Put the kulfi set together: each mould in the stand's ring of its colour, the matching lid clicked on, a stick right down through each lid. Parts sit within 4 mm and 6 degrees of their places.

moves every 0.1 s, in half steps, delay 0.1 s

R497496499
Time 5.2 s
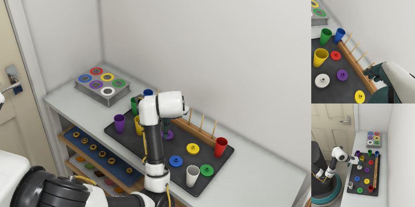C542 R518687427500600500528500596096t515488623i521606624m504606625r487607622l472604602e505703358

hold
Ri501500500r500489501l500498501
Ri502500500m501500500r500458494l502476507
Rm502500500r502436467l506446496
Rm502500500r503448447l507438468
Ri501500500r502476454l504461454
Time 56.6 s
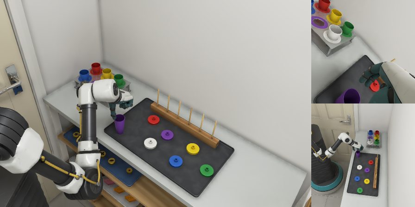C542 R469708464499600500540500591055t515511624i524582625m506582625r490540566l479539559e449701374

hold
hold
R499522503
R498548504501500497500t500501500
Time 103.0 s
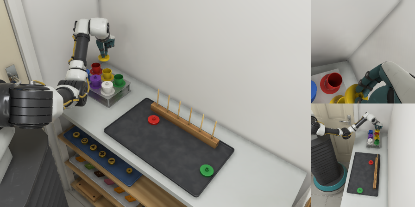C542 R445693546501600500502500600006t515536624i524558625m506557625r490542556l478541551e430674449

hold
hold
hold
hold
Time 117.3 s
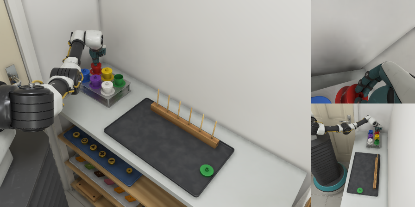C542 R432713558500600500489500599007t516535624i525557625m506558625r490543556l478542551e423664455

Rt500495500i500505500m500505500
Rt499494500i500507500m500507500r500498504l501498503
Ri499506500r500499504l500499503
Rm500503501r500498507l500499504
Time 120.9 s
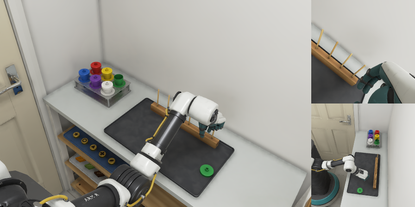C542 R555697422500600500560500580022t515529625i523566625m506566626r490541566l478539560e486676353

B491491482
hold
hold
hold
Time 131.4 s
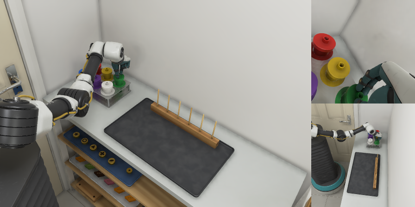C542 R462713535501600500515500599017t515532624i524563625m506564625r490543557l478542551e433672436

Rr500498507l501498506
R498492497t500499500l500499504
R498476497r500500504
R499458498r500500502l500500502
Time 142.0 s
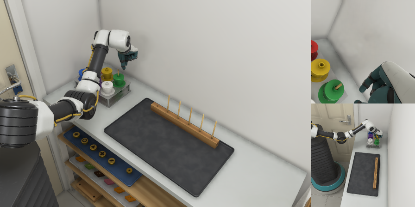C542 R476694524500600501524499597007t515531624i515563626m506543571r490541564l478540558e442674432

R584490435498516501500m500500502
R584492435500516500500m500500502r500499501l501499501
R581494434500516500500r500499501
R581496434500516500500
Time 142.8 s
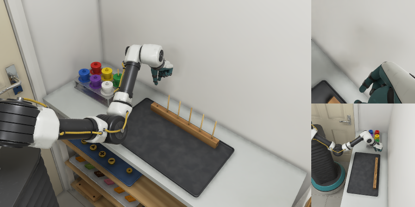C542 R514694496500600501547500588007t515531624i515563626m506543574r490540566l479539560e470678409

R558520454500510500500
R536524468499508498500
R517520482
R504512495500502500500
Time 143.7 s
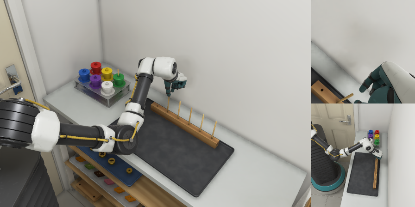C542 R524700489500600500552500585007t515531624i515563626m506543574r490540566l479539560e474679401

R489532509t500505499i500494499r500500499l500500499
R495534503t500505500i500495500r500501500l500501500
R497522499i501495500r500500501
R498506497t500503500i501496500r500500501l500500501
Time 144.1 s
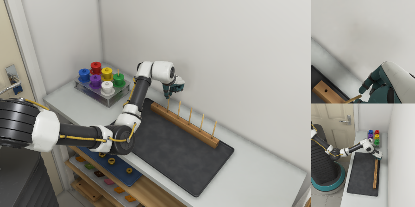C542 R522708491499600500552500585001t515535624i516559625m506543574r490540566l479539559e472681402

Rt500504500i501495500
Rt500504500i500495500
Rt499500500i500498500
Rt500504499i500495498r500500499l500500499
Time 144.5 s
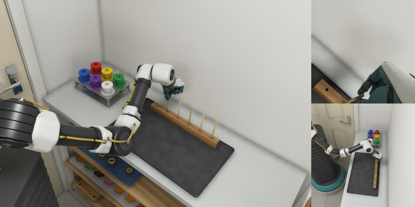C542 R522709490500600500552500585000t515537625i516555626m506543574r490540566l478539560e472681402

R499492498t501508497i502492496m500500497r500500497l501500497
R499474498t502512496i502490496
R496450498m500500497r500500497
R493424500499496498500t501511496i501490496m500500497r500500497l501500497
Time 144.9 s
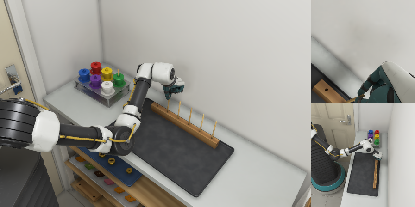C542 R523705491500600500552500585000t515538624i517554625m506543571r490540564l479539557e473680402

R488406503499492498500t501507498i501493498m500500497r500500497
R470400509500486500500t501504499i500496499m500500497r500500497
R451410517500482500500m500500497r500501497l500501498
R432428527500480500500m500501498r500501498
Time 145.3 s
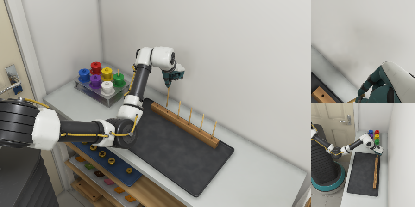C542 R518686492500600500545500589000t515538624i516554626m507543568r490540561l479539555e474674408

R417446534500478500500
R409464539500478500500
R404476539500476500500
R404488539500476500500
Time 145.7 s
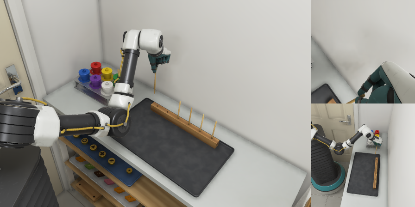C542 R500677500501600500530500595000t515538624i516554626m507544566r490541559l479540553e464674419

R403492541500476500500
R403494541500476500500
R401496542498474501500
R403496541501474502500
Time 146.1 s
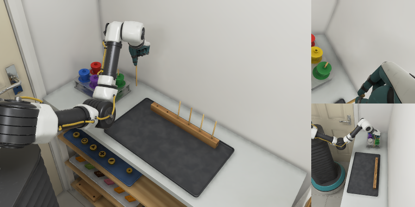C542 R479676510501600500512500599000t515538624i516554626m507544566r490541559l479540553e450674429

R404498539501476502500
R403498541500478500500
R403496541500478500500
R401498539502478499500
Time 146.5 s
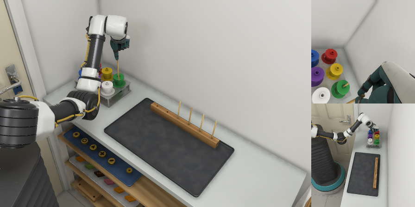C542 R458676519500600500494500600000t515538624i516554626m507544566r490541559l479540553e435671436

R404500539502480499500
R417502534500484500500
R432506527500488500500
R456508516500492500500
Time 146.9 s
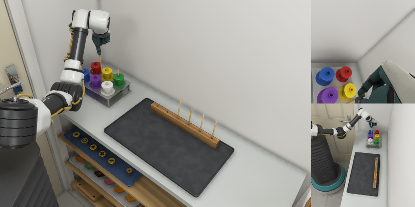C542 R439677528500600500480500598000t515538624i516554626m507544566r490541559l479540553e424667440

R475508509500496500500
R489504502
hold
hold
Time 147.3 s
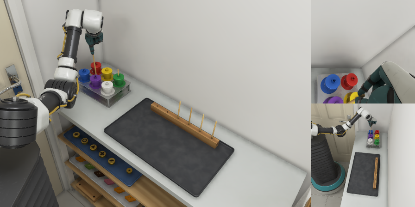C542 R435679530501600500477500597000t515538624i516554626m507544566r490541559l479540553e422667440

hold
R496506498508498505500
R496514498513498509500
R498516497509500506500t501505498i501495498m500500501r499501500
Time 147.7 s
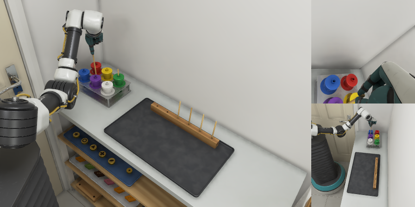C542 R434680530498600503476496597000t515538624i516554626m507544566r490541559l479540553e423670438

R499510498
R497508499t501505499
R497508499
R496504498
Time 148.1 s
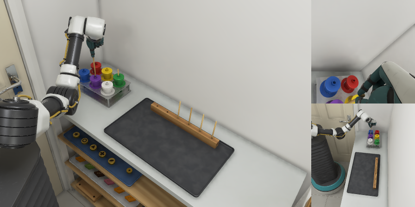C542 R435683530496600506476493597000t515538624i517554625m507544567r490541559l479540553e423672437

hold
hold
R498514497
R499536498
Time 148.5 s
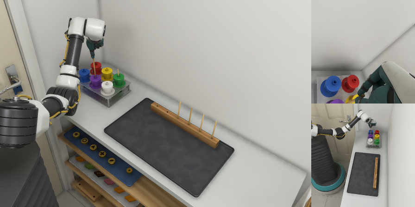C542 R435684530496600506476493597000t515538624i516554625m507544567r490541559l479540553e423673437

R497558499
R497572499
R496572498
R498558497
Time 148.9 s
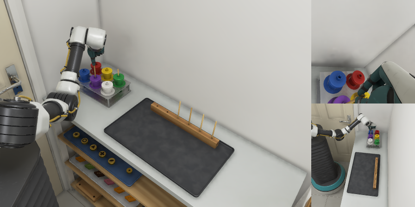C542 R434698530496600505476494597000t515538624i516554625m507544567r490541559l479540553e423678433

R498540497
R499528498t501504499i501497499
R497512499t500501500i500499500
R496504498t500499500i500501500
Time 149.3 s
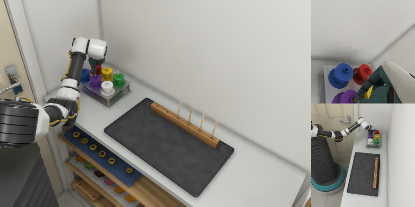C542 R435707530496600506476494597000t515538624i517554625m507544567r490541559l479540553e422681431

Rt500497500i499503500
R499498498t500495500i499505500
R499496498t500494500i499507500m500500502r500500502l500500502
Rm500501503r500498503l500498503
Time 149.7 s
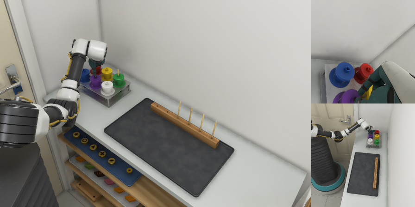C542 R435708530496600506476493597002t515535625i516558625m507544567r490541559l479540554e422681431

R496492498m500501503r500498504
R496474498497500499500i500502500m500500502l501499503
R501454497493502497500m500500502r500500502
R526442486492508495500r500500502
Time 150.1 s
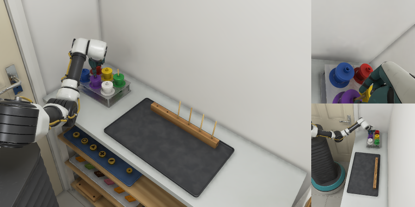C542 R435704530497600504477495597007t515531624i516562625m507545571r490539563l479538557e422679433

R554442470494514494500m500500502l500500501
R580456459495520496500r500500502l500500501
R591474454497522499500r500501501
R594486450500522500500m500499501r500501501l500501501
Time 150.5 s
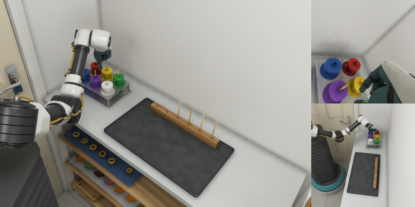C542 R448695524500600500488500599007t515531624i516562625m507545573r490539565l479538559e431679431

R594490450500524500500
R592494451499526498500
R592496451499526498500m499500501
R594496450500526500500
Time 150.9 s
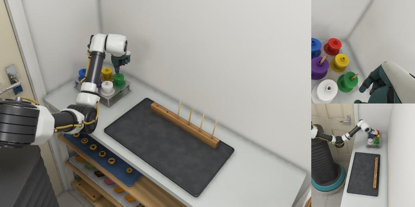C542 R467693514500600501505499600007t515531624i516562625m507544573r490540566l478539559e441683425

R595496452500528500500
R593496453500528500500
R593498453500528500500
R592496451500526500500
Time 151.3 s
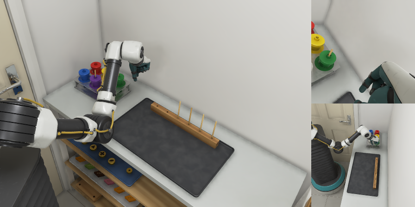C542 R491693502500600500528500596007t515531624i516562625m506544574r490540566l478539559e460683413

R594496450500526500500
R594496450499526498500
R595496452499526498500
R592500451500524500500
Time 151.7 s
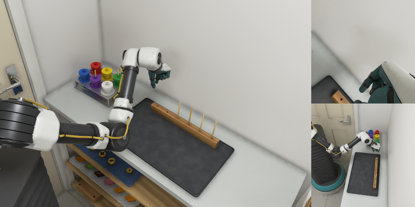C542 R512694492500600500546500589007t515531624i516562625m506544574r490540566l478539559e473679403

R590504452500522500500
R580514459500518500500
R564520466502514499500
R538522478501510497500
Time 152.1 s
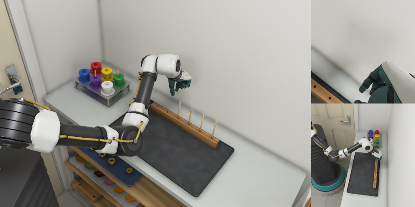C542 R531696482499600500559500580007t515531624i516562625m506544574r490540566l478539559e481675395

R514518489499506498500
R502510496
hold
hold
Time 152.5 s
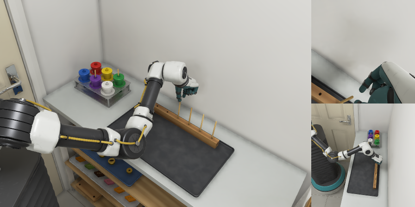C542 R535700480500600500562500578007t515531624i516562625m506544574r490540566l478539559e481675394

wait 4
R496494500
hold
R496496498
hold
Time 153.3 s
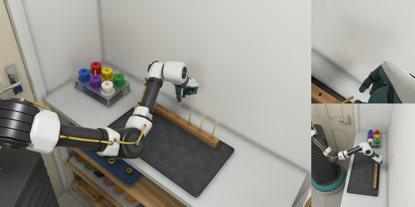C542 R535700480500600500562500578007t515531624i516562625m506544574r490540566l478539559e481675395

R496498498
R494512502
R490528504t500501500
R491534501t500505499i500496499m500500499r500500499
